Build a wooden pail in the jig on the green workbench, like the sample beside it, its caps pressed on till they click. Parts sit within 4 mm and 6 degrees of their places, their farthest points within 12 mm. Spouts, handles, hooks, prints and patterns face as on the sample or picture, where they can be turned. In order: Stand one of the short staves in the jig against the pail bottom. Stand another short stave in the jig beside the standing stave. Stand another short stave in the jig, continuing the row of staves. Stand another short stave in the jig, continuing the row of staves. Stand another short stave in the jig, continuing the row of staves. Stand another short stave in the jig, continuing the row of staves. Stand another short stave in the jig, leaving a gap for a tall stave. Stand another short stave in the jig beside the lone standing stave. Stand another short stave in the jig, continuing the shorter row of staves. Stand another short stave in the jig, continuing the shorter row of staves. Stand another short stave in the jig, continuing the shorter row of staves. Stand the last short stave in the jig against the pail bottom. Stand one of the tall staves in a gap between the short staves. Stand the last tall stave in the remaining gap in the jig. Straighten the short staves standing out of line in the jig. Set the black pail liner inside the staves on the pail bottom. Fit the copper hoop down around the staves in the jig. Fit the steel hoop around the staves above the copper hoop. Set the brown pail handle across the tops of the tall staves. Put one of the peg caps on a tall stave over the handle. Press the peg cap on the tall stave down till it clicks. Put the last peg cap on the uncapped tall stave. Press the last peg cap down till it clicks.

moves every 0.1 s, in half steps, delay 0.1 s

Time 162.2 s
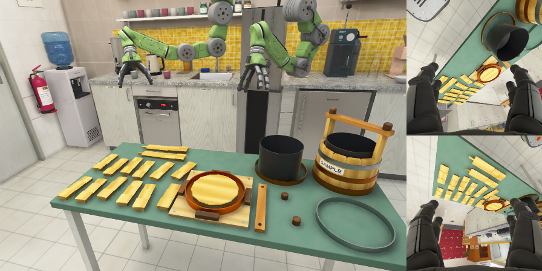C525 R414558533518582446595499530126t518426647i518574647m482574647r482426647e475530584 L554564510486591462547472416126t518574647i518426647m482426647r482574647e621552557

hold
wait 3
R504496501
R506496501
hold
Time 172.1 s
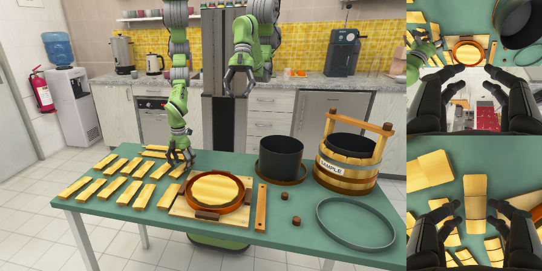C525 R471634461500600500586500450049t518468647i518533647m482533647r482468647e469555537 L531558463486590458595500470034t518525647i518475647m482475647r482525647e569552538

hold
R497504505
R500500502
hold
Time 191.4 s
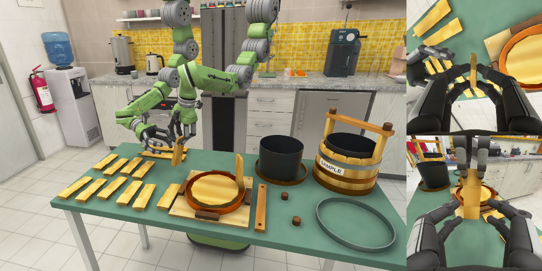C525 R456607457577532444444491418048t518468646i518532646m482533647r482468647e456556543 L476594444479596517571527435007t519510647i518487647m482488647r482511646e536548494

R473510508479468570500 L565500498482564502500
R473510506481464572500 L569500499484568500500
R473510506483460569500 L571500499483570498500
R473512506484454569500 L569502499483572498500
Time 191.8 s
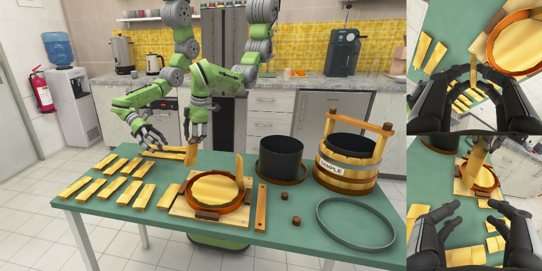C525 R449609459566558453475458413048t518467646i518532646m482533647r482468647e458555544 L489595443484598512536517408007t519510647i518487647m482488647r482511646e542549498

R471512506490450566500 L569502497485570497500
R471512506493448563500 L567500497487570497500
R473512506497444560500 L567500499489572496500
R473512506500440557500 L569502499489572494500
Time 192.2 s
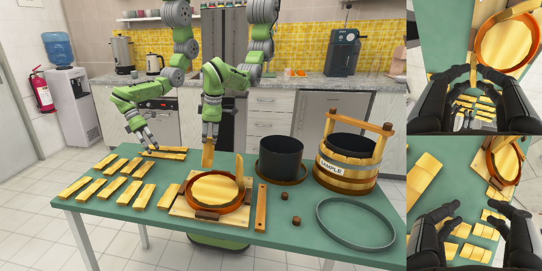C525 R442613461546582467529451418048t518467646i518532646m482533647r482468647e459555543 L504595442491599508486506401007t519510647i518487647m482488647r482511646e548548503

R473512506504438554500 L569502499490570494500
R473512508507436552500 L565502498490568494500
R475514508512436546500 L557502498492562493500
R475516506515438542500 L546502496494550493500
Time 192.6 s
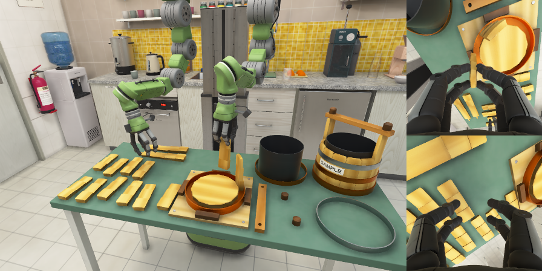C525 R435616462521596484577474442048t518467646i518532646m482533647r482468647e459556540 L518596442497600503439501421007t519510647i518487647m482488647r482511646e553547508

R480526504515450531500 L527506484497532495500
R486538503513466520500 L510510471499518496500
R495548503506484511500 L499512466500508498500
R498548502 L495512468
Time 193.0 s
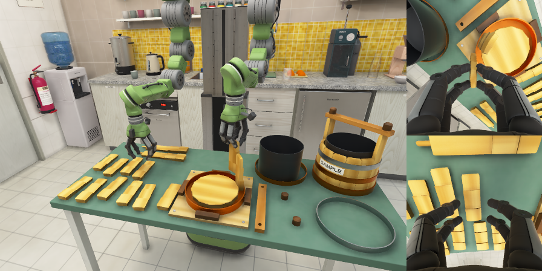C525 R430622463501600499596498473048t518467646i518532646m482533647r482468647e459557535 L525597438501600501421502439007t519510647i518487647m482488647r482511646e554546508

R501532504 L496506482
R500510502500500500500
hold
hold
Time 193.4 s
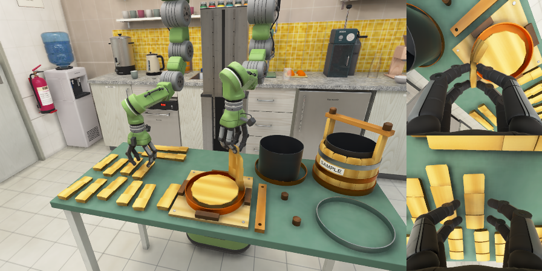C525 R429629463500600500597501476048t518467646i518532646m482533647r482468647e460558534 L524599433502600501420502440007t519510647i518487647m482488647r482511646e553546504

hold
hold
hold
L498498500
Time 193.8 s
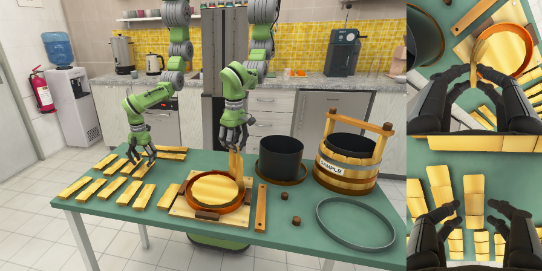C525 R430629464500600500597501476048t518467646i518532646m482533647r482468647e460558534 L524599434502600501420502440007t519510647i518487647m482488647r482511646e553546504

hold
hold
hold
R501512504498500500500 L500504498500504498500
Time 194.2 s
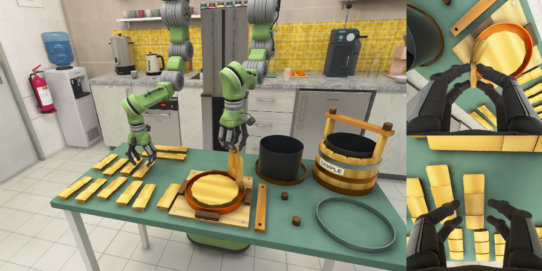C525 R430629463500600500597501476048t518467646i518532646m482533647r482468647e460558534 L524599433502600501420502440007t519510647i518487647m482488647r482511646e553546504

R501526504 L496510493
R500532502 L496516493500502498500
R502532500 L498520498
R502524500 L500522502
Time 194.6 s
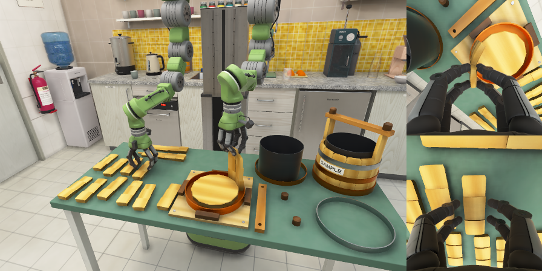C525 R430635464500600500597500476048t518467646i518532646m482533647r482468647e459559534 L523602432503600501419503441007t519510647i518487647m482488647r482511646e552546502

R501516504 L500516502
R500506502 L503508503
hold
hold
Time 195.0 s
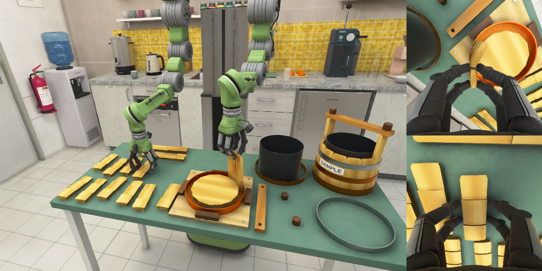C525 R430638464499600500597500476048t518467646i518532646m482533647r482468647e459560534 L523604432503600500419503441007t519510647i518487647m482488647r482511646e552548503

L500502502
Rt500502500i500498500m500497500r500503500 Lt500493497i500511495m500511495r500491496
Rt500504500i500495500m500495500r500505500 Lt500498499i500504499m500504499r500497499
Rm500495500 Lt500501500i500499500m500499500r500501500
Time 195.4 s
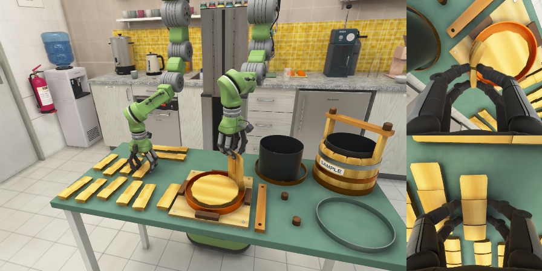C525 R430638464499600500597500476047t518468646i518532646m482532647r482469647e459560534 L523605432503600500419503441007t519510647i518487647m482488646r482511646e552548503

Rt500504500i500496500m500495500r500505500 Lt500501500i500499500m500498500r500501500
Rt500504500i500501500m500498500r500501500 Lt500502500i500498500m500498500r500502500
Rt500502500i500496499m500495499r500504499 Lt500502500i500498500m500498500r500502500
Rt500505499i500490498m500490498r500510498 Lt500507500i500494500m500495500r500506500
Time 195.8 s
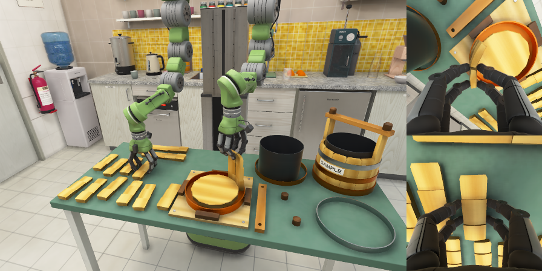C525 R430638464499600500597500476041t518472646i518529647m482529647r482471647e459560534 L523605432503600501419503441011t519512647i518485647m482486647r482513646e552548503

Rt500508498i500484496m500485496r500515496 Lt500511500i500490500m500490500r500511500
Ri500486497r500514496 Lt500511500m500490500
Lm500493500
Ri500488497 Lt500503499
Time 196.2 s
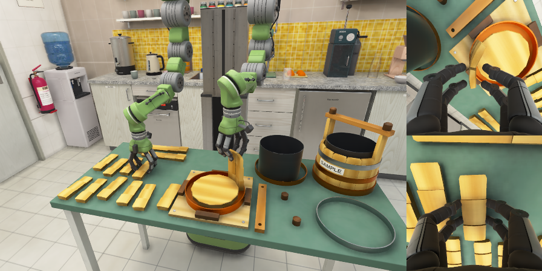C525 R430638464499600500597500476039t518472646i518527646m482527647r482472646e459560534 L523605432503600501419503441031t519523647i518476647m482477647r482523646e552548503

Lr500502500
R500494502 L500494500r500501500
R500476502 L500474500e499482496
R502454502500502498500e501498504 L500452502
R506434501499506494500e501498504 L497444507500490502500
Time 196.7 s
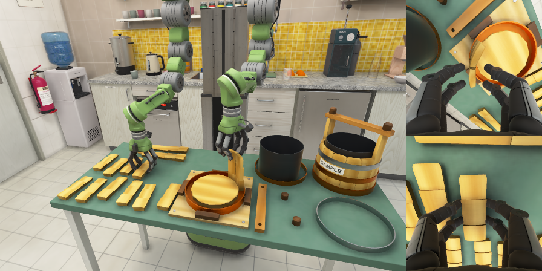C525 R430636464499600500597501476039t518472646i518527646m482527647r482473646e459559534 L523603432503600501419503441034t519525646i518475647m482475647r482525646e552546503

R513426503498512490500e499492504 L488452513500478502500
R527438500497524478500 L477464517501458504500
R539464502497538466500 L467484528503440505500
R549478499499550457500 L460492533504426507500
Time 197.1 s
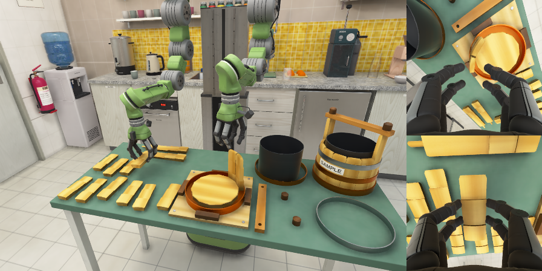C525 R433623463507600497594492466039t518472646i518527646m482527647r482473646e460557536 L520593434501600501430501429034t519525646i518475647m482475647r482525646e551543503

R557480498501556451500 L456492534504420509500
R561480499506558445500 L456492534506418509500
R562482501510556443500 L457492536508418508500
R563482498516554441500 L457492536510418508500
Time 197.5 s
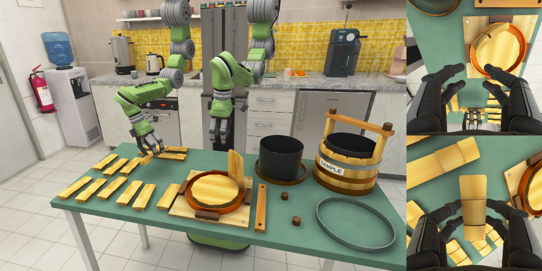C525 R445618463537592489567465435039t518472646i518527646m482527647r482473646e458555537 L511592441494600502478501402034t519525646i518475647m482475647r482525646e550547505

R563482498520550440500 L456492534512418508500
R563482498525546439500 L456492532514418507500
R563484498529544438500 L456492534514418507500
R563484498531540438500 L457492536516418507500
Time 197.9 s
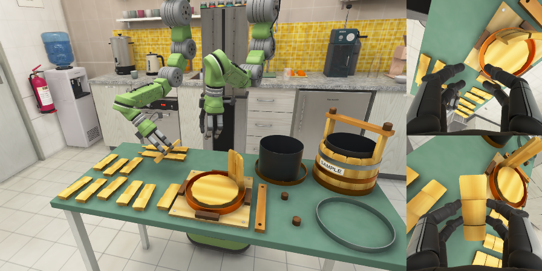C525 R459614462567572482521458412039t518472646i518527646m482527647r482473646e457554538 L501590448487599505537509407034t519525646i518475647m482475647r482525646e549550507

R562484501534534439500 L456490534518420506500
R559484499536528441500 L458492534518422506500
R555486498535522445500 L462492531518428506500
R543490499525516458500 L471494525515444505500
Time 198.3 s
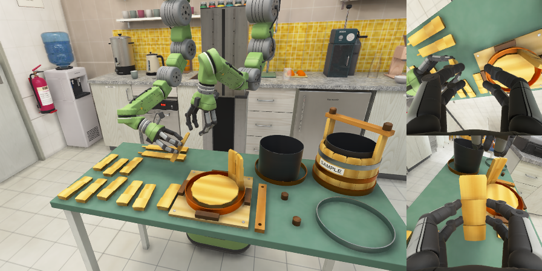C525 R472610461587543476483481403039t518472646i518527646m482527647r482473646e456553536 L491588455479598506581520445034t519525646i518475647m482475647r482525646e548554509

R529492502516510472500 L481494516511462502500
R515494501509504486500 L492498510506480501500
hold
R502500502
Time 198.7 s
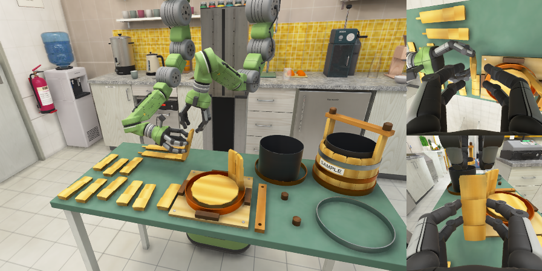C525 R479608461593526474473500404039t518472646i518527646m482527647r482473646e455553535 L486588459476597507593525473034t519525646i518475647m482475647r482525646e547556510

R503500503
L502498502
hold
L498510502t500496500i500506500m500505500r500495500
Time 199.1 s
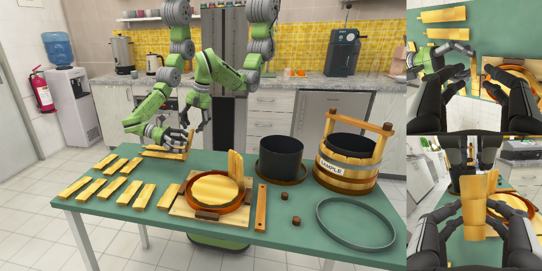C525 R479608461593526474473500404039t518472646i518527646m482527647r482473646e455553534 L487588459476597507593526474034t519525646i518475647m482475647r482525646e547556510

L495528503498500502500
L491534504t500496500m500505500
L495526503498502502500t500496500i500506500m500506500r500495500
L498514502t500496500i500506500m500505500r500495500
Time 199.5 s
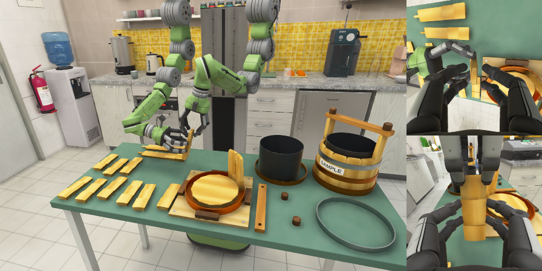C525 R479608461593526474473500404039t518472646i518527646m482527647r482473646e455553534 L485593459475596507593526473025t519521646i518480647m482480647r482520646e547558510

Lt500496500i500506500m500505500r500495500
Lt500496501i500506500m500506500r500495500
Lt500496501i500506500m500506500r500495500
Lt500496500i500506500m500506500r500495500
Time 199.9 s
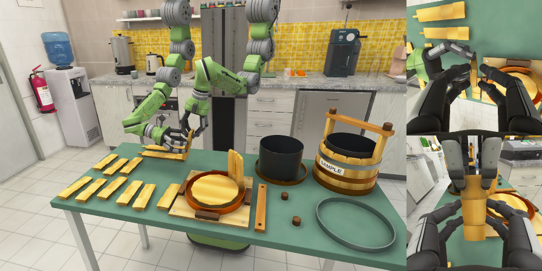C525 R479608461593526474473500404039t518472646i518527646m482527647r482473646e455553534 L485594459474596507592527472013t519516647i518487647m482486647r482515647e548559511

Lt500494499i500501499m500506499r500495500
Lt500494500m500501500r500500499
Lt500496499i500507497m500506498r500494498
Lt500494497i500514495m500512495r500490496
Lt500492495i500519492m500517492r500485494
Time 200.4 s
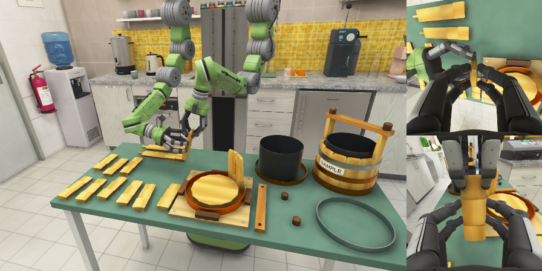C525 R479608461593526474473500404039t518472646i518527646m482527647r482473646e455553534 L485594459474596507592527472009t519512648i518487647m482488648r482513647e548559511

Li500517493m500515493r500486494
Lt500491496i500515494
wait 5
Rt500505499i500494499m500494499r500507499
Rt500499500i500499500m500499500r500501500
Ri500501500m500501500r500499500
Rt500498500i500502500m500501500r500498500 L503498503
Rt500498500i500502500m500502500r500498500
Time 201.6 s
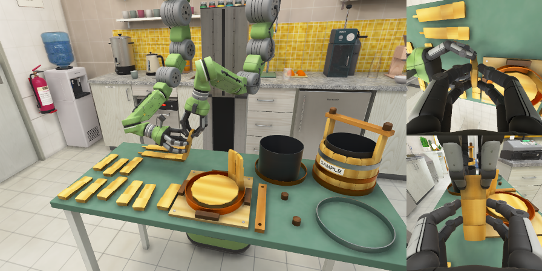C525 R479608461593526474473500404042t518470647i518528647m482528647r482471647e455553534 L485594459474596507592527473007t519512646i518489647m482490647r482512646e548559511

Rt500497500i500503500m500503500r500498500
Rr500498500
Rt500499500
hold
Ri500501500m500502500
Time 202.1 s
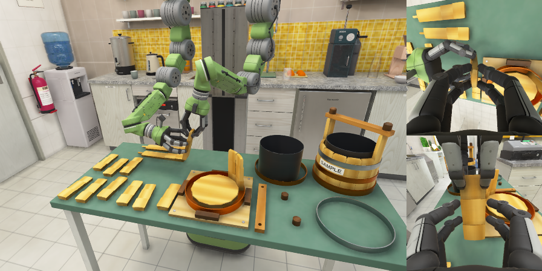C525 R479608461593526474473500404047t518468647i518531646m482531647r482468647e455553534 L485594459474596507592527473007t519512646i518489647m482490647r482512646e548559511

R491496504r500499500 L508498498
R472490510i500501500m500501500 L521498495
R448488516497498505500 L531498493498506498500
R429490520491496514500 L531498493494516499500
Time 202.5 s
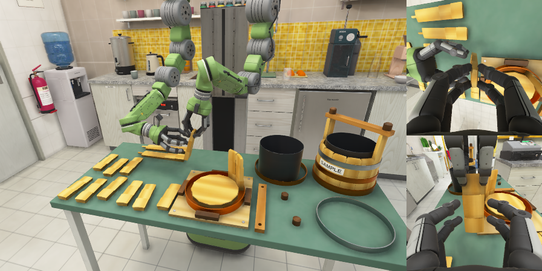C525 R474607462593526474473500404048t518468647i518532646m482533647r482468647e454553534 L488594458474596507592526472007t519512646i518489647m482490647r482512646e549559511

R414496521480490529500 L529500494491532498500
R405504523471484543500 L529502492487548495500
R396508523467476554500 L528500490484558493500
R391512524464470561500 L532500489484562493500
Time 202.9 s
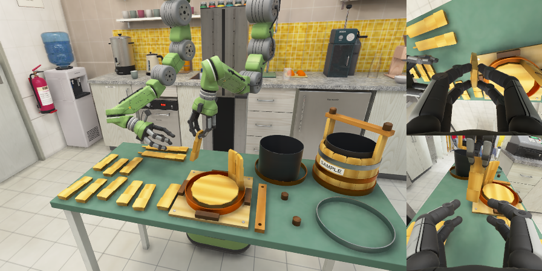C525 R456608466587543476483479404048t518468647i518532646m482533647r482468647e449551534 L494594456478597506582521447007t519512646i518489647m482490647r482512646e550558512

R387512525465464563500 L532500489484564493500
R387514525469460564500 L533502491486566493500
R387514525473458563500 L533500491486566493500
R386514523476454560500 L534500488488566492500
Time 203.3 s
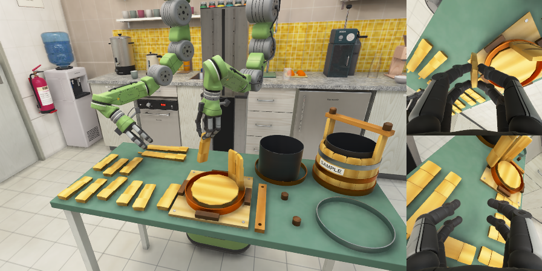C525 R431612471567572482522457412048t518468647i518532646m482533647r482468647e445551534 L500595454486599504549510413007t519512646i518489647m482490647r482512646e551556512

R387514525480448560500 L532500489488566492500
R386514523484446559500 L532502489490566492500
R386514523490444557500 L532500489492566492500
R389514525494442557500 L533500491492566492500
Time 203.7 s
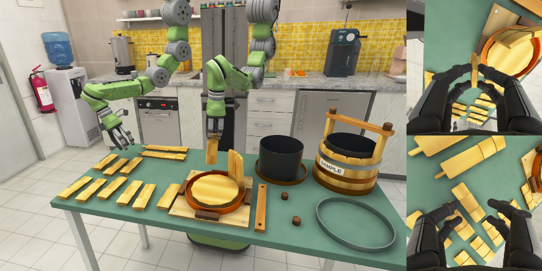C525 R406616477538592490567465435048t518468647i518532646m482533647r482467647e442552533 L507595451492600502503502400007t519512646i518489647m482490647r482512646e552554512

R398514522499444551500 L531500491494562491500
R412512519502452545500e495516495 L528502490496554491500
R432518515503462534500e497516497 L523504483497540495500e500488492
R455532510503474524500 L520510471497524497500
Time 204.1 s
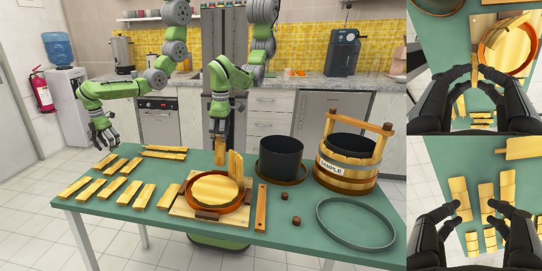C525 R385619481509600498593491466048t518468647i518532646m482533647r482467647e439555532 L513596448499600500462499407007t519512646i518489647m482490647r482512646e553551513

R477542505503486516500 L515512464498512498500
R492548502502494508500 L511512465
R500538500 L509508475
R502518502 L506502489500500500500
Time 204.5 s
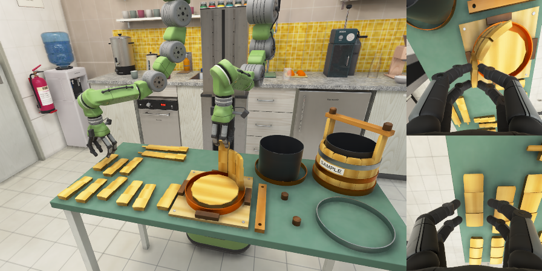C525 R380628482501600500597499474048t518468647i518532646m482533647r482467647e438557531 L516598441500600499455499411007t519512646i518489647m482490647r482512646e552550509

hold
hold
hold
hold
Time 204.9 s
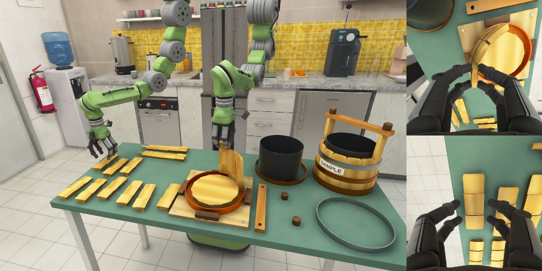C525 R380630482501600500597499474048t518468647i518532646m482533647r482467647e439557531 L516599440500600499455499411007t519512646i518489647m482490647r482512646e552550508

R502512502 L499504496502500498500
R503526503 L498510490503500495500
R503532503500500502500 L498516492
R502530502 L500520498
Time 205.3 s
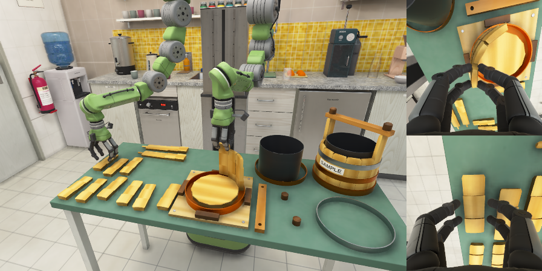C525 R380633482500600500597500474048t518468647i518532646m482533647r482467647e438557531 L515600439502600501455502411007t519512646i518489647m482490647r482512646e551550506

R502522502 L502520502
R502512502 L503518503
hold
L502502502
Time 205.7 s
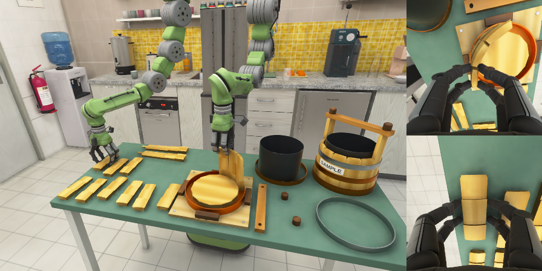C525 R380638482500600500597500474048t518468647i518532646m482533647r482467647e438557531 L515604439502600501455502411007t519512646i518489647m482490647r482512646e551551506

hold
hold
Rt500505500i500495500m500495500r500505500 Lt500495498i500507497m500507497r500493497
Lt500501500i500501500m500501500r500499500
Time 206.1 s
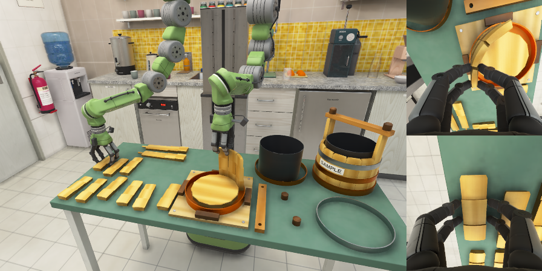C525 R380638482500600500597500474048t518468647i518532646m482532647r482468647e438558531 L515604439502600501455501411007t519512646i518489647m482490647r482512646e551551506

Rt500505500m500495500r500505500 Li500499500m500499500r500501500
Rt500502500i500495500m500494500r500505500 Lt500502500i500498500m500498500r500502500
Rt500502499i500497499m500496499r500503499 Lt500502500i500498500m500498500r500502500
Rt500506499i500492498m500491498r500508498 Lt500503500i500497500m500497500r500503500
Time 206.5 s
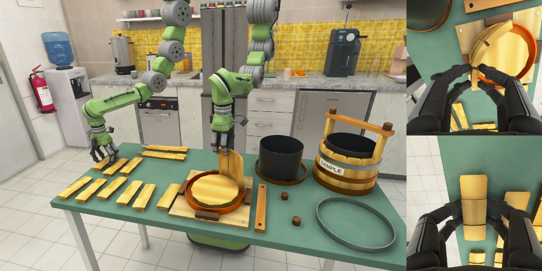C525 R380638482500600500597500474041t518471647i518529647m482528647r482471647e438558531 L515605439502600501455502411011t519515647i518487647m482488647r482514647e551551506

Rt500510497i500487496m500487496r500514496 Lt500508500i500490500m500491500r500508500
Rm500487496 Lt500509500i500488500m500488500r500510500
R502498502m500487496
Ri500487497
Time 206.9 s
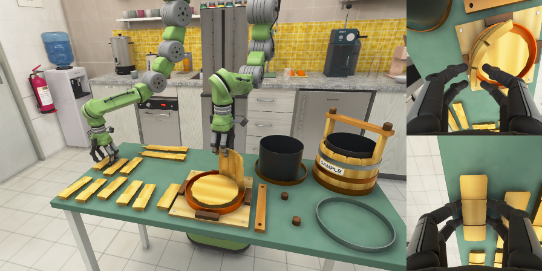C525 R380638482500600500597500474038t518473646i518527646m482527646r482473646e438558531 L515605439502600501455502411028t519523647i518478647m482479647r482522647e551551506

hold
hold
R502484502 L502490502
R502462502 L502472502
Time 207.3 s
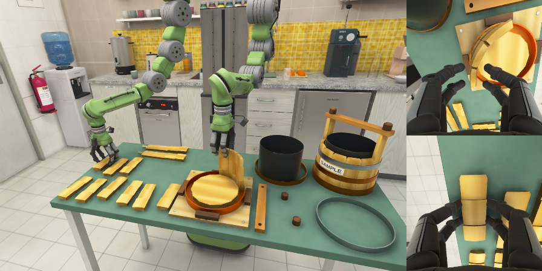C525 R380638482500600500597500474038t518473646i518527646m482527646r482473646e438558531 L515605439502600501455502411034t519525647i518475647m482475647r482525647e551551506

R506438501500502498500 L501454504500498502500
R516424500499508494500 L499444506500494502500
R534432499497516486500 L490452512500482502500
R556456496495528477500 L480472521501468504500
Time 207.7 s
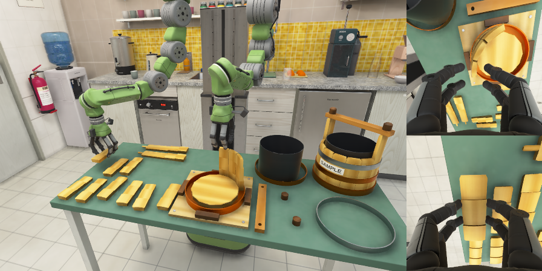C525 R382625482502600499596498471038t518473646i518527646m482527646r482473646e440557532 L515595439501600500458501409034t519525647i518475647m482475647r482525647e551548506

R581474494496542464500 L470488531504454507500
R605480493500552453500 L462492541504442509500
R619480492502558446500 L457490546506434509500
R627480490507560441500 L455490547508430508500
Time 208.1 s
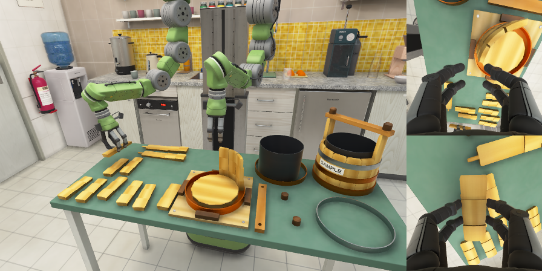C525 R401619480527596493578474443038t518473646i518527646m482527646r482473646e443556534 L507592446496600502493501400034t519525647i518475647m482475647r482525647e550549508

R629480492513558438500 L455490547508430508500
R629482492517554437500e520492514 L457492546510430510500
R629482490523552436500e521496514 L457492546512430510500
R629482490529548434500 L455492547514430507500
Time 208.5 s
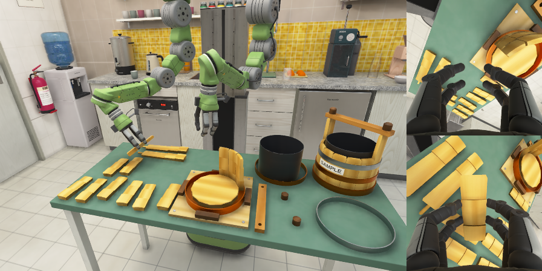C525 R428615478560579483533457416038t518473646i518527646m482527646r482473646e448554538 L497590456488599504542509410034t519525647i518475647m482475647r482525647e549553511

R629482490532542433500 L455490547514432507500
R629484492534538433500 L455490547514432509500
R623484491535532435500 L457492544516434509500
R611486494534526441500 L462492541516440507500
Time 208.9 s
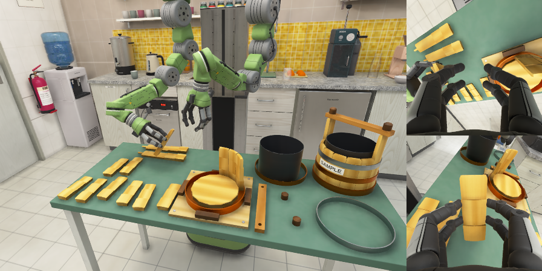C525 R455611476584550477489474404038t518473646i518527646m482527646r482473646e453553541 L487589466480598506579519442034t519525647i518475647m482475647r482525647e548557513

R589488495530518452500 L470492533513450505500
R563492496521512465500 L478494523511464504500
R536494498512506479500 L487496515507480503500
L495498507
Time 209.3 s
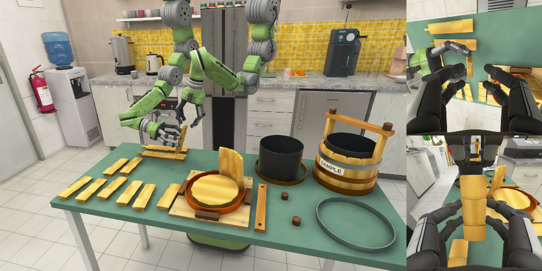C525 R471608474593528474474498404038t518473646i518527646m482527646r482473646e457553542 L481587472475597507593526472034t519525647i518475647m482475647r482525647e547560515

R504498501502502498500
L502500502500500500500
hold
hold
